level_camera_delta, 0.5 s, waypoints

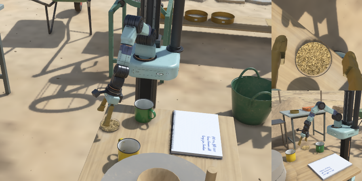R -110 887 1237, -33 94 -9, -28 0 96, 100. Camera 951, 2 52 85, 100 -3 0

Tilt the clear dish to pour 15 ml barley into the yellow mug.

R522535511500501500500
